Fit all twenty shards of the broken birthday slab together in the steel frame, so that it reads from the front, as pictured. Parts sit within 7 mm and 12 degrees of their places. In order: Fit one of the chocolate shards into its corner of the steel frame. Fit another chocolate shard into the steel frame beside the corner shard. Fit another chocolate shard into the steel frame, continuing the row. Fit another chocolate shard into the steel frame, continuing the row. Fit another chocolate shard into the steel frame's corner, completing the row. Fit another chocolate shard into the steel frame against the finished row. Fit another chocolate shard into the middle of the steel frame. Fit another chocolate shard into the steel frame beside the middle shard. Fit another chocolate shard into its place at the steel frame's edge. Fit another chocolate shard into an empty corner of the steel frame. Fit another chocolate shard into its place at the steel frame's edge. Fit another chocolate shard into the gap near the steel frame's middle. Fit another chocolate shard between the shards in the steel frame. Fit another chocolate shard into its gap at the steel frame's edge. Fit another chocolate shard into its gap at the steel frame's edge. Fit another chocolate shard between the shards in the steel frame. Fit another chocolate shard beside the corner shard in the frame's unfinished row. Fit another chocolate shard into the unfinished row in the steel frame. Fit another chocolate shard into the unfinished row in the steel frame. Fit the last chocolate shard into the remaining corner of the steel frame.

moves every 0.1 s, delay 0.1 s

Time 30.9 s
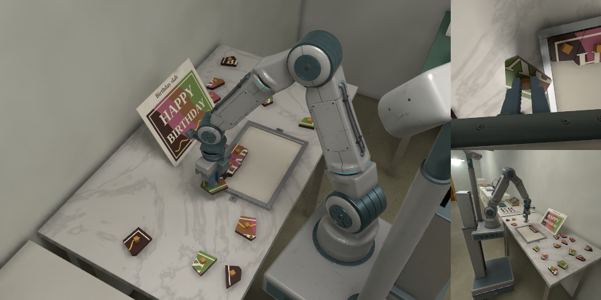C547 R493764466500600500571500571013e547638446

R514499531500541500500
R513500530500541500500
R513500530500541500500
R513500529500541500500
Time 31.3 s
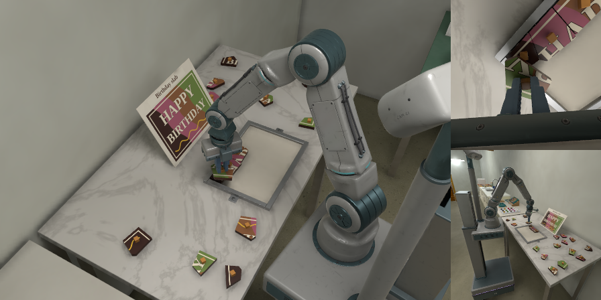C547 R499764478500600499598500520013e547639447

R513500529500541500500
R513500528500541499500e499503507
R513500528500541499500
R513500529501541500500
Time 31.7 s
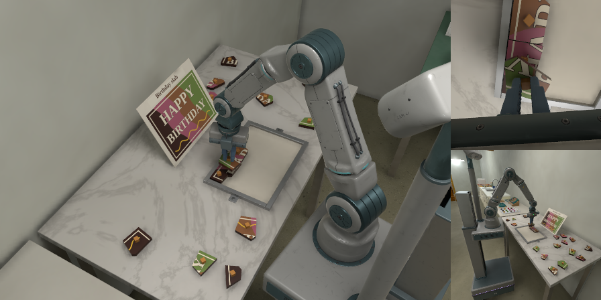C547 R504764490501600499593499463013e547640450

R513500529501541500500
R513500530500540500500
R513500531500540500500
R515501533501541500500
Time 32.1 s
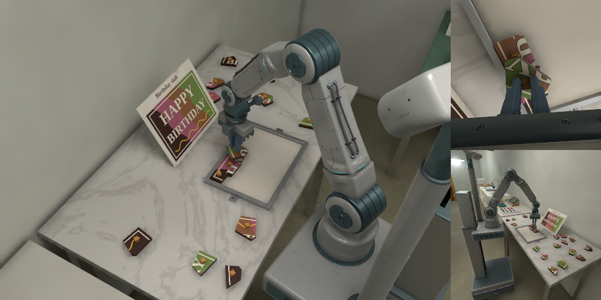C547 R510764502500600499558499419013e545642453

R516502534501541500500
R516505536500538500500
R516509536500535500500
R513513529500528500500
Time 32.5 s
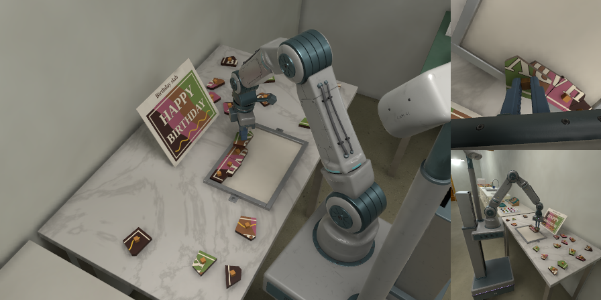C547 R516766516500600499507499400013e542646459

R508515518501518500500
R504513508501509500500
R501507503
R500502500500501500500
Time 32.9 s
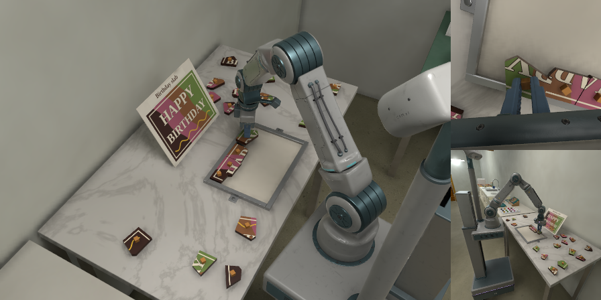C547 R519771521500600500489500401013e540650463

hold
hold
R500502500500497500500
R500505500500495500500
